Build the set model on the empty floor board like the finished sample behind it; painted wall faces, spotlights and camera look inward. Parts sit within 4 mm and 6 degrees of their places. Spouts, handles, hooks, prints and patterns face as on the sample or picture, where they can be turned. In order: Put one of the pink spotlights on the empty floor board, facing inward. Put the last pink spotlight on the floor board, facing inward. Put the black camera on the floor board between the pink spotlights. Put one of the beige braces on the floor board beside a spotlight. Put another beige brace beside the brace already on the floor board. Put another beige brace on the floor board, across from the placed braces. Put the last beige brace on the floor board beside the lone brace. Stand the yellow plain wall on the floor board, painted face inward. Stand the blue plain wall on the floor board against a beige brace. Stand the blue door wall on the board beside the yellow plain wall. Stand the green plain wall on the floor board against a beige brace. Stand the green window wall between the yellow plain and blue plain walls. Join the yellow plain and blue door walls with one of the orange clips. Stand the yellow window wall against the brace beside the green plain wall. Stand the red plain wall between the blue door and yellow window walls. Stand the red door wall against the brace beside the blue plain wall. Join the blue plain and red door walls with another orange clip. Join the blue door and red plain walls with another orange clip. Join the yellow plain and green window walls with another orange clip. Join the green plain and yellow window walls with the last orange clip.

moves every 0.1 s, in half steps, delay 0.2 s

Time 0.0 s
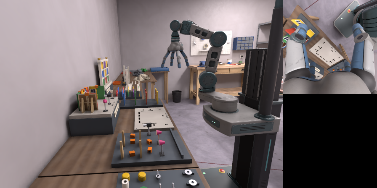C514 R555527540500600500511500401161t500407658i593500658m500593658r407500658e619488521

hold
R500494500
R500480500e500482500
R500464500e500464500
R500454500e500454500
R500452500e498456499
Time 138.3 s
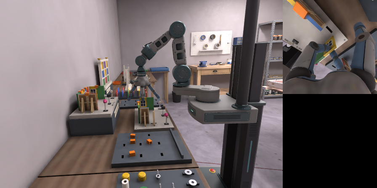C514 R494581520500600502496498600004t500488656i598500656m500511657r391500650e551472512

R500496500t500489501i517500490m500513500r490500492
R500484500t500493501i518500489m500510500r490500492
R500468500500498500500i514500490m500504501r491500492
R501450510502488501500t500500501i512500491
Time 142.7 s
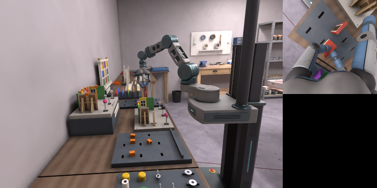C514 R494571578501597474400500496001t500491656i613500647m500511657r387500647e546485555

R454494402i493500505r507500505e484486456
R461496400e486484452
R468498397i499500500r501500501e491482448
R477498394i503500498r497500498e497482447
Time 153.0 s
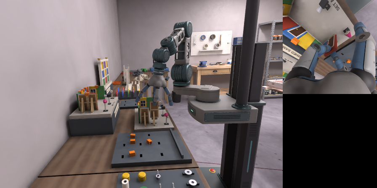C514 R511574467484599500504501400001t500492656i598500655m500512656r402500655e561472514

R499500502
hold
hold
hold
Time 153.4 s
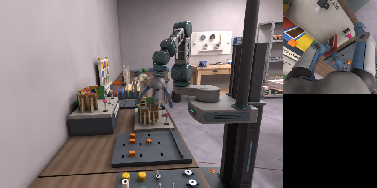C514 R511575467484599499504500400001t500492656i598500655m500512656r402500655e561472514

R498502499498498499500
R495504497
R492506497498500499500
R494508498498500499500
R496510499
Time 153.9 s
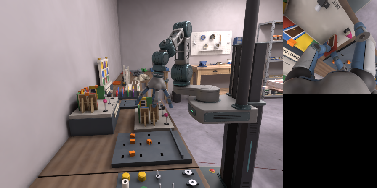C514 R510576467484599499505499400001t500492656i598500655m500512656r402500655e560472513

R497512501
R500512500
R500512500
R502512501
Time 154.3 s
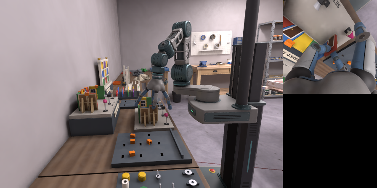C514 R509579467485599498505499400001t500492656i598500655m500512656r402500655e559472511

R502514501
R500514500500500500500
R500514500
R500516500
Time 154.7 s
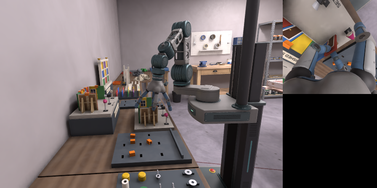C514 R510580467485599498505498400001t500492656i598500655m500512656r402500655e558472511

R502516501
R500500500500500500500
hold
R500502500
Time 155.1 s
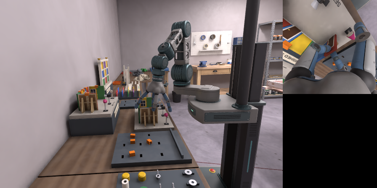C514 R509581467484599497504498400001t500492656i598500655m500512656r402500655e558472510

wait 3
R502500501t500522485m500467475
R502498501t500511494m500484491
Rt500499500m500501500
Rt500497500m500502500
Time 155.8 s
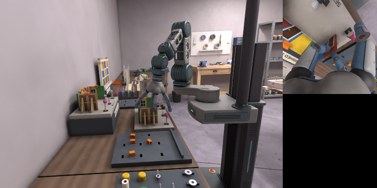C514 R509581467484599497505498400001t500492656i598500655m500512656r402500655e558472510

R500498500t500496500m500504500
R500496500t500484500i510500495m500513500r490500495
R500484500t500482500i515500492m500516500r482500490
R498470499t500486501i519500488m500510501r482500489
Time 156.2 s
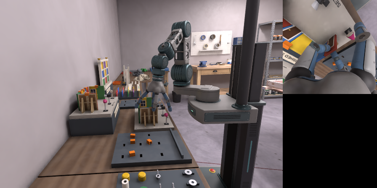C514 R510581467484599497505498400009t500488656i598500655m500516657r402500655e558472511

R492460490501502498500t500495501i517500488r486500490
R484458477502504497500i512500491r491500493
R467474456501508496500i508500494r492500493
R453496437500510493500i505500496r494500495
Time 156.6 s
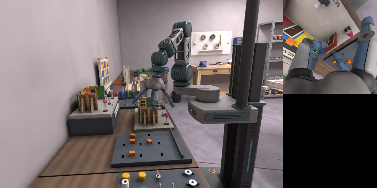C514 R509575466485599498504498400037t500472657i615500645m500528657r385500646e560472513

R444518425501512491500e431516420
R442530421501514491500r498500498
R443536424500514493500
R443540424499514494500
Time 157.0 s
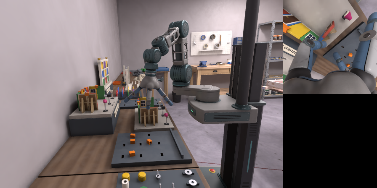C514 R499574452491600500496500400036t500473658i624500638m500527658r377500639e546475496

R444548425499516494500
R448552430498516492500
R455560441497512493500
R465564455498510496500
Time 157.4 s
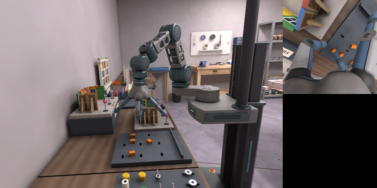C514 R489582438496600501486500401036t500473658i624500638m500527658r376500638e535480482

R480554472498506499500
R492540487498502499500
R498520499
R499506502
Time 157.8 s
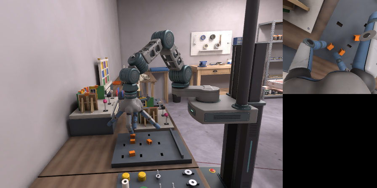C514 R481595427501600501478501402036t500473658i624500638m500527658r376500638e523490469

hold
hold
R500506500499502502500t500505500m500495500
R500512500
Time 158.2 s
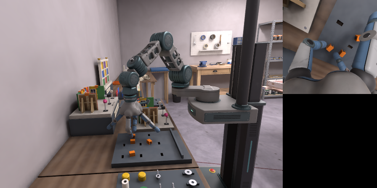C514 R481597427501600500478500402036t500473658i624500638m500527658r376500638e523490469

R500514500t500505500m500495500
R500514500t500505500m500495500
Rt500505500m500495500
R500504500t500505500m500495500
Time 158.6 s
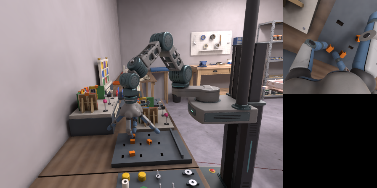C514 R481599427500600500477500403027t500478658i624500638m500523658r376500638e522491469

Rt500505500m500495500
Rt500505500m500495500
Rt500505500m500494500
R500498500t500505497m500492496
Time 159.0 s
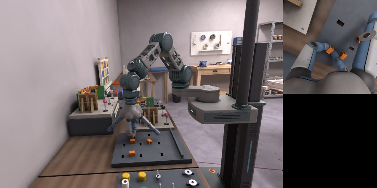C514 R481600427500600500477500403016t500483658i624500638m500518658r376500638e522492468

R500490500t500515490i497500503m500476485r503500502
R501478503t500524483i494500505m500463472r506500505
R504458508500498500500t500526482i493500506m500461469r507500506
R509446518500494500500i493500506r507500505
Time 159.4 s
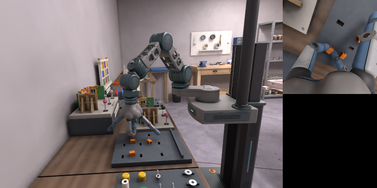C514 R481600427500600500478500403011t500486657i624500639m500516658r377500639e522491469

R522436536500490500500i493500505r507500505
R533436555500486500500t500524484i493500505r507500505
R541440568500486500500i493500505m500461469r507500505
R544448575501484498500i493500505r507500505
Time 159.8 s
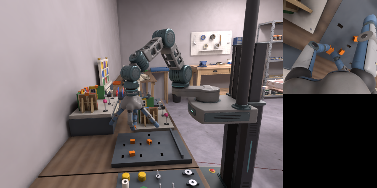C514 R483589431500600499481499402009t500487656i616500645m500515657r385500645e527485475

R546456579503484499500i493500505r507500504
R546460579503484499500r507500504
R546464579501486498500i499500501r508500504
R546470576501486498500i503500498r508500504
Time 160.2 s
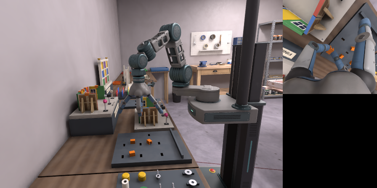C514 R493576449499600500494500400009t500487656i607500652m500515657r394500651e542476494

R539482564501490498500
R528494548501494498500
R514510526
R505520511
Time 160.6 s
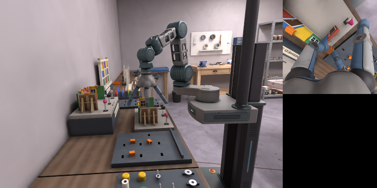C514 R501571462499600500502500400009t500487656i608500651m500515657r401500655e550473505

R501516503
R500506500
hold
hold
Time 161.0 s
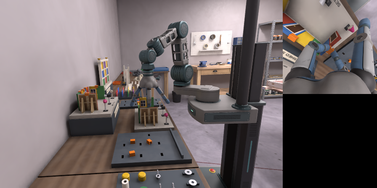C514 R503574466500600500504500400009t500487656i609500651m500515657r402500656e552473506

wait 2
R499504502498500499500
R497506501497502498500
R499510502497502498500t500524485m500461468
R500510500
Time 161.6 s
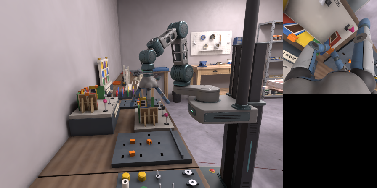C514 R503574466500600499503499400009t500487656i609500651m500515657r402500656e551473506

R500510500
R500512500
R500512500
R500512500
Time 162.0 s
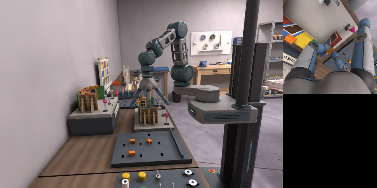C514 R503577466501600498503498400009t500487656i609500651m500515657r402500656e550473506

R500514500
R500516500
R500516500
R502518501
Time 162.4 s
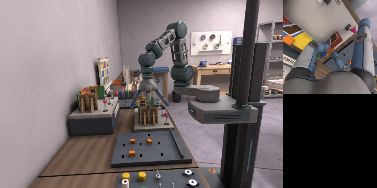C514 R503579466501600498503498400009t500487656i609500651m500515657r402500656e549474505

R498500499500500500500
R500500500t500525483m500462471
R500502500
hold
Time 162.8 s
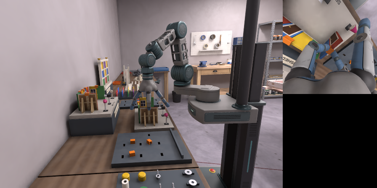C514 R503579466501600498503498400009t500487656i609500651m500515657r402500656e549474505

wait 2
R502500501t500521487m500466476
Rt500509495m500485492
R500498500t500499500m500501500
Rt500497500m500503500
Rt500496500m500504500
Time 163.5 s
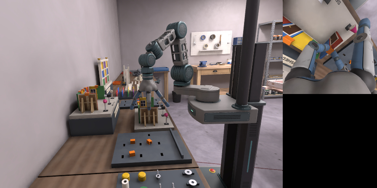C514 R503579466500600498503498400010t500486656i609500651m500515657r402500656e549473505

R500496500t500489500i506500495m500511499r489500494
R500482500t500488501i511500492m500511500r482500490
R499468497t500491501m500508500r482500489
R492462483501500498500i509500492r484500489
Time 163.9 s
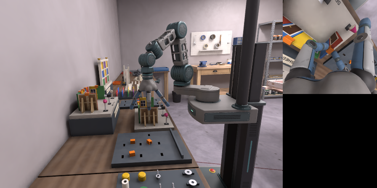C514 R503577466500600498503498400030t500476657i613500647m500525657r395500652e550473506

R482466462501500496500
R471486432502498494500i505500495r494500494
R462506412502498494500r495500496
R459522403501498491500
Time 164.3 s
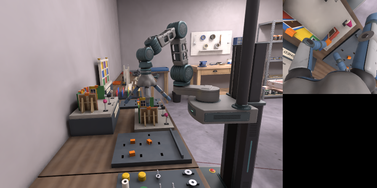C514 R500571461502600498503498400037t500473657i621500641m500528657r380500642e550473504

R458532405501498491500
R461538407500498493500
R461542407500498493500r499500499
R462548410500496493500
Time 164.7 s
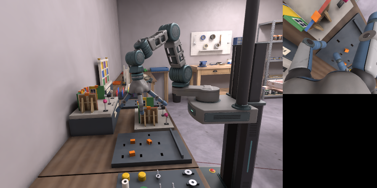C514 R491577438510600500504500400037t500473657i624500639m500528657r377500639e532480483

R462554412500498493500
R467560423499498494500
R473564439501498496500
R484556463
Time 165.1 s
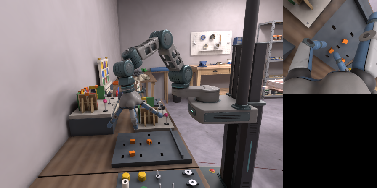C514 R484588420516599501506500400037t500473657i624500639m500528657r376500638e519492465

R492544483
R498522496
hold
R500500500
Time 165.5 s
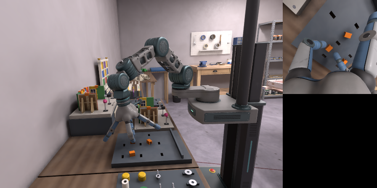C514 R482597415517599502507501400037t500473657i624500639m500528657r376500638e515498458

hold
hold
R500506500498500499500t500504500m500496500
R497514501
R497516501t500504500m500496500
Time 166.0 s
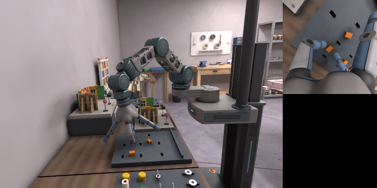C514 R482597414517599501507500400036t500473657i624500639m500528657r376500638e515498458

R500514500t500504500m500496500
R500508500t500504500m500496500
Rt500504500m500496500
Rt500504500m500496500
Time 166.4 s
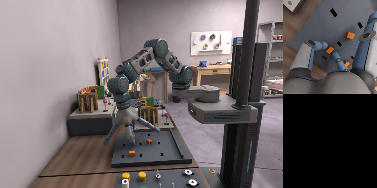C514 R481600414517599501507500400027t500478657i624500639m500523657r376500638e514499458

R500500500t500504500m500496500
Rt500504500m500496500
R500498500t500505500m500496500
R500488500t500505500m500496500
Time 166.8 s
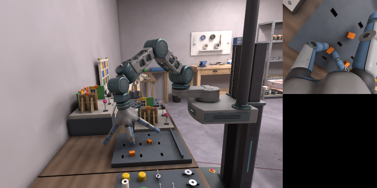C514 R481600414517599501507500400017t500483657i624500639m500519657r376500638e514500458

R502474501t500501500m500499500
R502452504500506500500t500509494i499500501m500483490r502500501
R501432510500514500500t500519487i496500504m500468478r505500504
R501416524500528500500t500525482i493500506m500461469r507500506
